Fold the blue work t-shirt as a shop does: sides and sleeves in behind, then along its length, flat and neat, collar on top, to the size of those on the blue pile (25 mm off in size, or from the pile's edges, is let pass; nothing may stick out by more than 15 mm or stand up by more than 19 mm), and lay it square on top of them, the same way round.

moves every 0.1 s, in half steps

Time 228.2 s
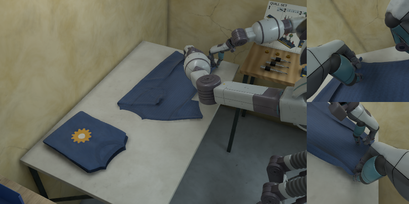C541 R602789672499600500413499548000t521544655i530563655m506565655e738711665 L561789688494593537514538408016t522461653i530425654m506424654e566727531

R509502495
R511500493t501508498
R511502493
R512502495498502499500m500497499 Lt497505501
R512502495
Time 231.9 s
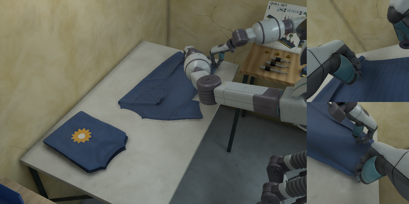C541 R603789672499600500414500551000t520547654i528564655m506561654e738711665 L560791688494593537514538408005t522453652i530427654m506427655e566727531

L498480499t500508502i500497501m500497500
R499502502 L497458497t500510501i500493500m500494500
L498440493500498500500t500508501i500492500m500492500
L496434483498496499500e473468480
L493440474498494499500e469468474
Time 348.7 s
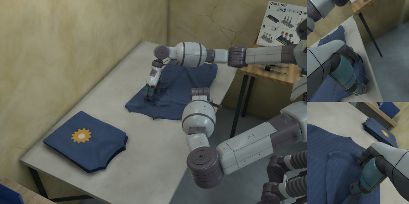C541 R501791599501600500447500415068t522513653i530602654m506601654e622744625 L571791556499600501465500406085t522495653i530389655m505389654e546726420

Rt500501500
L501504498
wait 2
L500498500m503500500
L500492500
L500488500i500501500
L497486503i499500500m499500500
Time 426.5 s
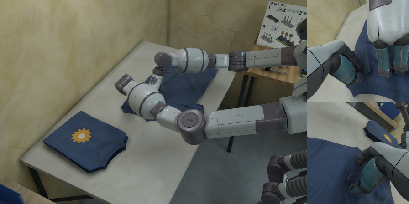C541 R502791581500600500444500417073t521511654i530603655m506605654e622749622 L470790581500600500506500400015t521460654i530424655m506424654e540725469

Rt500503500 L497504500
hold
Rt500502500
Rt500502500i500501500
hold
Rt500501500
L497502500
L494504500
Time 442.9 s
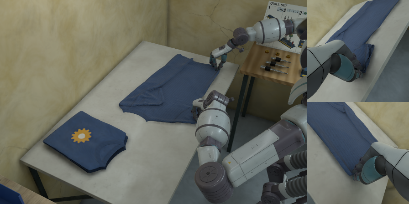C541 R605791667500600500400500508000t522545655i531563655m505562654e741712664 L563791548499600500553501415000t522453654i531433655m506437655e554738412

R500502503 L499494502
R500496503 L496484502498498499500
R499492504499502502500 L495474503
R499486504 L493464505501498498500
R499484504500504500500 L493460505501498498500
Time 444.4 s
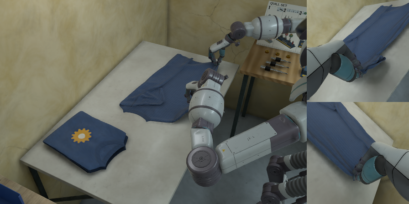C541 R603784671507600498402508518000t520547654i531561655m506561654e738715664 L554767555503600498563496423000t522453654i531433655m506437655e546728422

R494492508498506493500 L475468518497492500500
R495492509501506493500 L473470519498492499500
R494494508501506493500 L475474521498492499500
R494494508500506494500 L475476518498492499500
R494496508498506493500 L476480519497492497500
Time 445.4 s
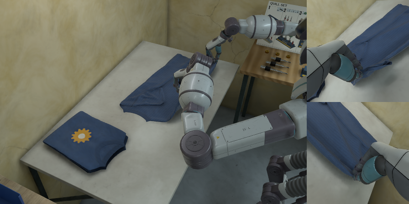C541 R600781675518598494406519528000t520547654i531561655m506561654e729723665 L540755565507600494574490433000t522453654i531433655m506437655e540722437

R491496508500506494500 L467486524498492499500
R491498508498506496500 L465488523497492497500
R491496508497506495500 L465490526498492496500
R491496508498506493500 L465490526497492497500
R491498508500506494500 L468494523498492499500e494488529
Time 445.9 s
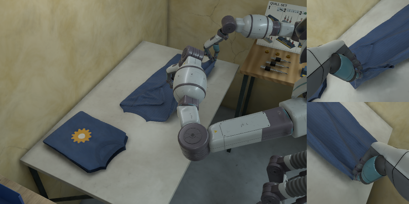C541 R598780676522597491409524533000t520547654i531561654m506561654e724727665 L532753571511599492578487439000t522453654i531433655m506437655e539721445

R492498506500504497500 L472494518498494499500
R495498506500504497500 L478496513498494499500
R497498503500502497500 L485496511
L492500506
R499500502
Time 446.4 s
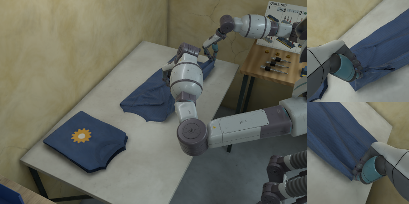C541 R597780677524597491410526534000t520547654i531561654m506561654e721728665 L527752574512599492580486441000t522452654i531433655m506437655e538719449

hold
hold
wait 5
R499500502498502499500 L497502503498498499500
R496502502 L492504506
R493504502498504496500 L485508511500496497500
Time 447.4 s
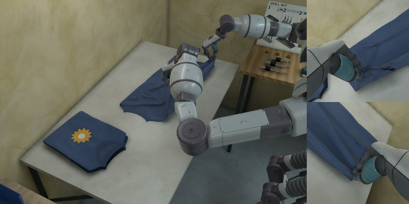C541 R596780678524596490410526535000t520547654i531561654m506561654e720729665 L527752574512599491580485442000t522453654i531433655m506437655e538719450

R492504504498504493500 L478512513498496496500
R491504505496506492500 L475514518498494496500
R488506508496506492500 L472516521498494496500
R489508507496506492500 L472518521497494497500
R488506505496506492500 L470520520495494496500
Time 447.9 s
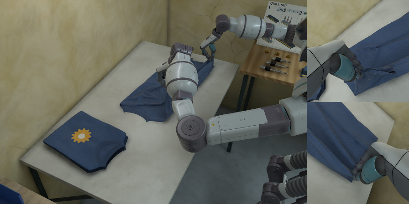C541 R594781679530594486414533538000t520547654i531561654m506561654e713732665 L521756579516598490582481446000t522452654i531433655m506437655e538720456

R488504505496506492500 L472520518498494496500
R489506507498506490500 L472522518498492496500e501500524
R491506505498506493500 L473524517498494496500e501500524
R489508504498506493500 L475524518498494496500e501500527
R492508506498506493500 L476528516497494495500
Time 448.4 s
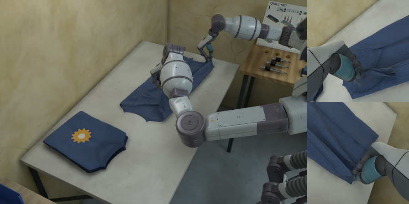C541 R592783680535592481418540542000t520547654i531561654m506561654e706734664 L514762583521597489584476451000t522452654i531433655m506437655e538721462

R491506505497504495500 L475528518497494495500
R492506506497504495500 L476528516498496496500
R492506504495506493500 L476530516498496496500
R491506505496506492500 L476528516498496496500
R492506504498504493500 L476530516497494495500
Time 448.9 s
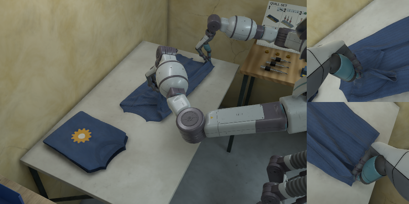C541 R590784681539589476423546544000t520547654i531561654m506561654e700736664 L508769587526596487585471456000t522452654i531433655m506437655e539723469

R492508506498504493500 L474528515497494495500
R493508505497506495500 L477528515497496495500
R492508506497506495500 L474528515498496496500
R493506505497506495500 L476530516498496496500
R491506505497506495500 L476528516497496495500
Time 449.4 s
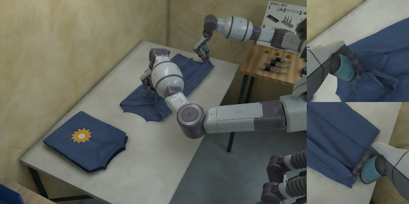C541 R588786682543586472427551546000t520547654i531561654m506561654e695737663 L502776591532594486585465460000t522452654i531433655m506438655e541724477

R492508504497506495500 L477528515497498495500
R491508505497504495500 L476528516497498495500
R493508505497504495500 L477530515497496495500
R493508505498504496500 L480526515497496495500
R495508503498504496500 L483522511498498496500
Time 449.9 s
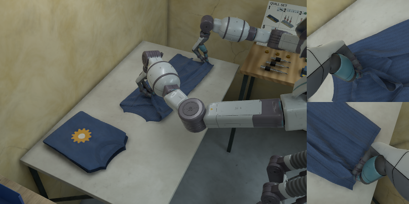C541 R586788683545583468432556547000t520547654i531561654m506561654e690738662 L497783595538591484584459464000t522452654i531433655m506438655e543725487

L486516507500498497500
R497502503498502499500 L491512505e501494511
hold
hold
L498500499500500500500
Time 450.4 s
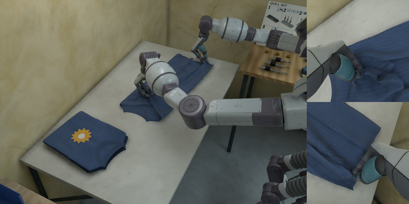C541 R585788684546582466433557548000t520547654i531561654m506561654e688738662 L495785596539591484583458464000t522452654i531433655m506438655e544724490

hold
hold
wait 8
L497502500
L496502499
L494504498
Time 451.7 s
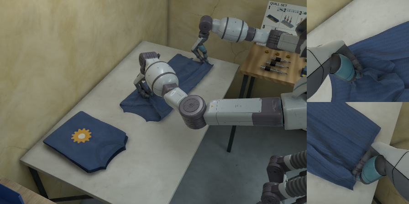C541 R586788684546582466433557548000t520547654i531561654m506561654e688738662 L494786596539590484583457464000t522453654i531433655m506438655e544724490

L491504498
L491506498
L491504498
L490506497
L490504497
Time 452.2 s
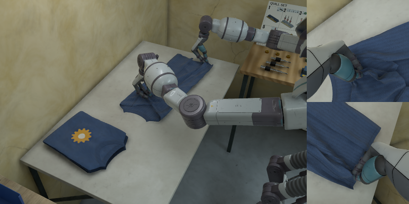C541 R586788684546582466433557548000t520547654i531561654m506561654e688738662 L492787595539590484583457465000t522453654i531433655m506438655e544725491

L491504498
L496502499
L497502500
hold
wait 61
R496500502
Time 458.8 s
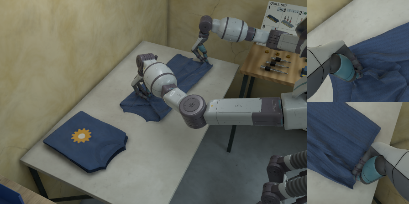C541 R585788684546582466433557548000t520547654i531561654m506561654e688738662 L491788595539590484583457464000t522453654i531434655m506438655e544725491

R493498505
R489498507
R489500507
R489500507
R492500506
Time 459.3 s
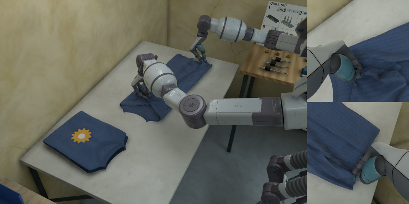C541 R583788685546582466433557548000t520547654i531561654m506561654e685738662 L491788595539590484583457464000t522453654i531434655m506438655e544725491

hold
R499500502
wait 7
Rt503517494i498492497m500499498 Lt501483494i499509496m500502498
Rt502503498i499506501m500509500 Lt500497497i499498498m500492499
Rt502490499i499518500m500513500 Lt500510499i499484501m500488499
Rt502487499i499518501m500517500 Lt500514499i499484500m500487499
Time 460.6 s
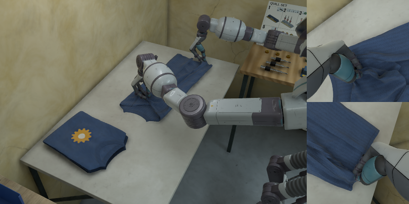C541 R583788686546582466433557548000t520546653i530566656m506569654e684738662 L491788595539590484583457464002t522453653i530429654m506431653e544725491

R499498502t502486500i499518499m500514500 Lt500516501i500487500m500485501
Rt500493500i500510499 Lt500508500i500496499m500491501
Ri500504500m500503501 Lt500502500
Li500501500
Ri500499500 L497500500
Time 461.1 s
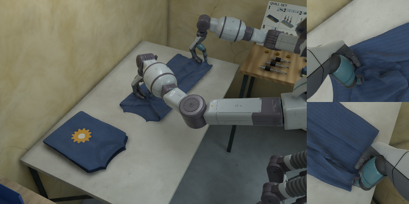C541 R583788686546582466433557548029t521533653i529583655m506582655e684738662 L491788595539590484583457464028t522466653i530418654m506418654e544725491

R500498500 L496498502
R497496500
R497494500t500501500 L497496503
R497494500 L497498503
R499494502 L495496503
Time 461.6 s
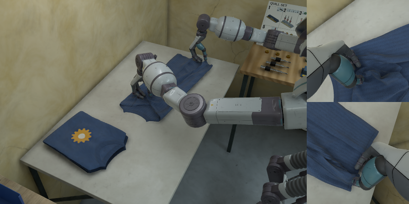C541 R582786686546582466433557548027t521534653i529581655m506582655e684738662 L490787596539590484583457465028t522466653i530418654m506418654e544724492

L497498503
R499496502 L497498503
L499500502
L497498500
R500500500
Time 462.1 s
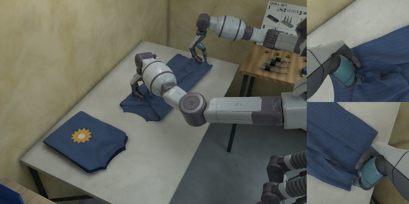C541 R582786686546582466433557548027t521534653i529581655m506582655e683738662 L489786596539590484583457464028t522466653i530418654m506418654e544723493

hold
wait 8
R493500505 L496500505
R487498510 L489500509502502501500
R476498516 L483498514502504504500
R470498520 L476500516502504507500
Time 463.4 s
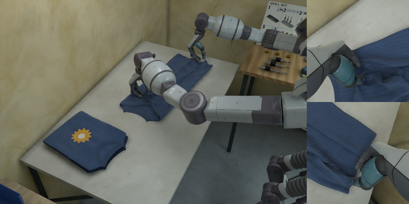C541 R579785688546582466433557548027t521534653i529581655m506582655e680737661 L487786598538591484583459463028t522466653i530418654m506418654e545723496

R465496523 L473498519502504507500
R467492524 L473496519504504508500
R469488521502498501500 L479492516505506509500
R476484516505494504500 L484490513507508511500
R481474510505488509500 L491482508507510511500
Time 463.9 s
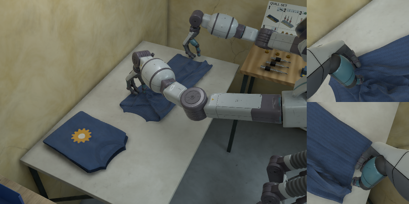C541 R572783693546583467432556547027t521534653i529581655m506582655e670735660 L481785602531594485584465458028t522466653i530418654m506418654e546721500

R485462508508482515500 L493474505507512514500
R489448507510480516500 L495464503507514514500
R492444504510480516500 L496460502508514512500
R492446504509478518500e525482513 L497458503508514512500e486488467
R493454505507478516500 L499464502507514511500e487488466
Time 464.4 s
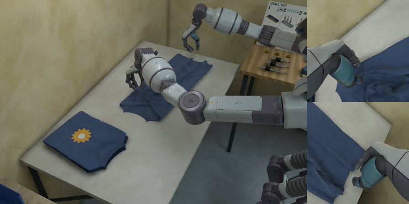C541 R568771696538591483417542537027t521534653i529581655m506582655e674732662 L479776603518598488581479445028t522466653i530418654m506418654e543720492

R493462502506478515500 L502470501506518508500
R493474499503478515500 L501478498506520505500
R488480495500476516500 L498480496506520505500
R486482491500474516500 L500480494506522505500
R483482483501474514500 L501482490506522502500
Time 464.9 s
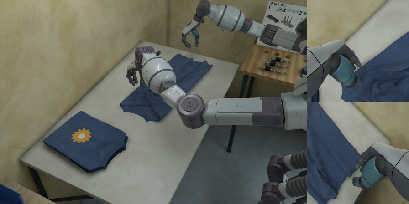C541 R565765695528596492406529519027t521534653i529581655m506582655e678731663 L479770603510599491571486431028t522466653i530418654m506418654e541719486

R482482477501476514500 L502482488506522502500
R479484472498476514500 L502482486506522502500
R479486469498476514500 L501482483505522504500
R476486464498474514500 L501486483505522504500
R475488461500474513500 L503486481505522504500
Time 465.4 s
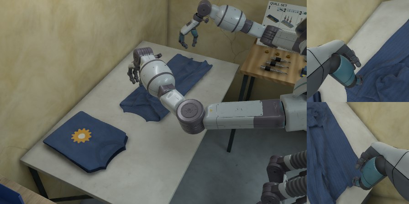C541 R559761688517598497402517498027t521534653i529581655m506582655e679733663 L480766599506600494557491418028t522466653i530418654m506418654e539720478

R471488457501474514500 L502488478506522502500
R470490451500476516500 L504488477506522502500
R470492449498476514500 L502492473506522502500
R471494447500476513500e492510494 L505492473506522502500e497502463
R473496451500478513500 L503494474505520504500
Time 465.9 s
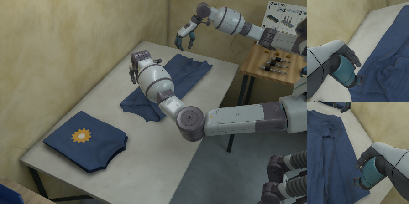C541 R551759675506600500403506477027t521534653i529581655m506582655e677736661 L480764593502600498540497408028t522466653i530418654m506418654e539721470

R476498457499480510500 L505496478503516503500
R481500466499486507500 L504500483503512503500
R487500476499490507500 L503500490503510500500
R493500486 L501500493
hold
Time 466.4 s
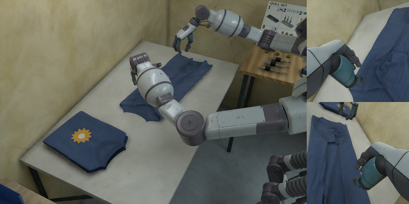C541 R547758669500600500405500468027t521534653i529581655m506582655e675738660 L481763590501600500532500405028t522466653i530418654m506418654e539722465

hold
hold
hold
R493500489500496500500t500502500i500497500m500496500 Lt500498500i500503500m500503500
R485500474500494500500t500504500i500495500m500495500 Lt500496500i500504500m500504500
R475502455500492500500m500494500 L500502500i500504500m500505500
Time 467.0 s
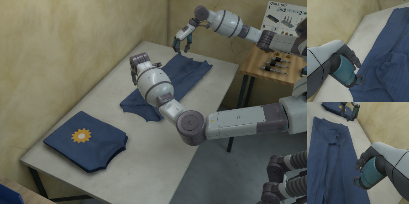C541 R546758665500600499406499465021t521537653i529578655m506578655e674739659 L481763590501600500532499405022t522464653i530421654m506421654e539722465

R469504443501490498500t500503500i500497500m500497500 L502504501t500497500i500504500m500504500
R461504431501486498500t500499500 L503506503t500497500
R456506421500482500500t500504499i500496499m500498499 L506506502t500499500i500501500m500501500
R456510419500482500500t500500501i500499500m500500499 L506508502t500493498i500504498m500502499
R458514420500482500500t500499500 L507510501t499499500i500501500m500501500
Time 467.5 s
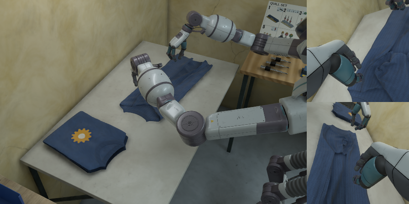C541 R536760647500600500412500453015t522539653i529575654m506575654e663741655 L482765590501600500532499405013t522458652i530426653m506425654e539723465

R458512426499482502500t500504499i500497499m500499499 L509512502t500498500i500502500
R461516431499482502500t500502500i500501500m500500501e456506478 L510514503t500494498i500504499m500502499
R463520435500482500500 L512516505t500502501i500499501m500499501
R465522436500482500500 L512518505t500502501
R468524439500482500500 L510520503m500499501
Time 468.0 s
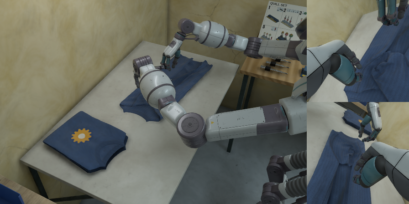C541 R526765630500600500420500440015t521541653i529576654m506576655e652743649 L485769591501600500532499405014t521459653i530425655m506424655e539725464

R468524442500482500500 L510522503i500499500
R470526446500482500500 L513522503
R472528450500482500500 L515524504
R476530454500482500500 L515526504
R476532457500484500500 L516530506
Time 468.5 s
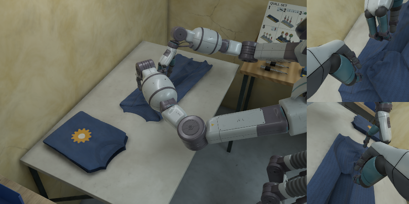C541 R519772618500600500431500428015t521541653i529576654m506576655e642746642 L488775592501600500532499405014t521460653i530425655m506424655e540729464

R478540458500488500500 L516536506e503512497
R478544461499492502500 L516542506
R483550470500496500500 L516548503
R487550478 L517550504
R492542485 L515544504
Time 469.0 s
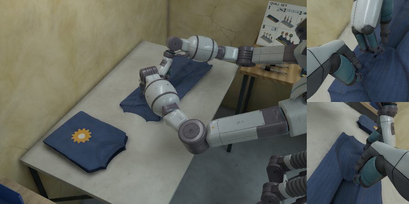C541 R515782610501600500434500424015t521541653i529576654m506576655e638750636 L492785593501600499532499405014t521460653i530425655m506424655e542733463

R496532489 L510530503
R498516493 L506516500
L503506500
hold
hold
hold
Li500499500
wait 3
L500502500
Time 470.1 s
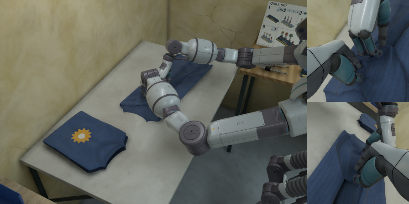C541 R514786609500600500434500425015t521541653i529576654m506576655e638752634 L493789594501600500532499405015t521460653i530424655m506424655e543736463

L500506500
L500510500
L500510500
L500510500
L500510500
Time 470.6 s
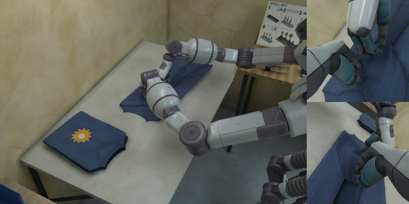C541 R514786609500600500434500425015t521541653i529576654m506576655e638752634 L493790594501600500532500405015t521459653i530424655m506425655e543736463

L500510500
hold
L500510500
hold
Lt500501500
L501512498
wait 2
R499506502
R499510502
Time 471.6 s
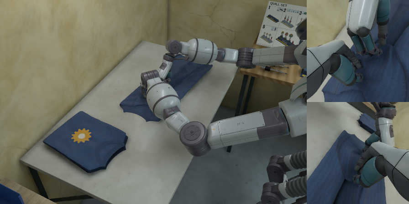C541 R515787609500600500434500425015t521541653i529576654m506576655e638752634 L493790594501600500532500405015t521460653i530425654m506425655e543737463

R499512502
R497512500e502498501 Lt500500501i501500501
R500512500
R500510500
R500508500 Li500499500
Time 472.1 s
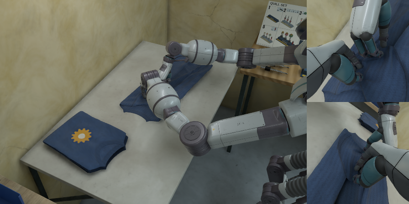C541 R515789608500600500434500425015t521541653i529576654m506576655e638752634 L493790594501600500532500405014t521459654i530425655m506425655e543737463

hold
Lt500501500
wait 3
Lt500501500
R496502502
Li500498501
hold
Lt500501499i500498500
hold
hold
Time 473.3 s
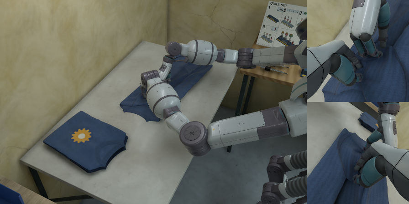C541 R514789609500600500434500425015t521541653i529576654m506575655e638752634 L493790594501600500532500405014t521460653i530425655m506425655e543737463

Lt501501500
R500502500 Lt501499500i500501500m500501499
Rm500501499 Lt501495499i500503499m500503499
Lt501491498i500506499m500504499
Rm500501500 Lt501491498i500506498m500503499
Li500504499
R499502502m500500501 Lt500498500
R499504502 L498510499t500501501i500500501
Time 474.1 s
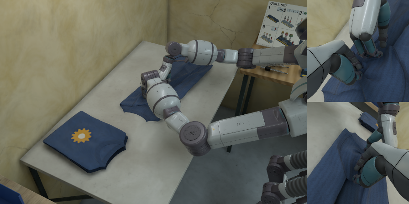C541 R514790609500600500434500425015t521541653i529576654m506576654e638752634 L493791594501600500532500405003t522452651i530429653m506429653e543737463

Lt500503501i500499501m500499501
L498512499
Lt499503501m500500501
Lt499503501i500498501
hold
Rm500499500
hold
hold
Lt500503501
hold
Rm500501500
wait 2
R499504502
hold
R500502506
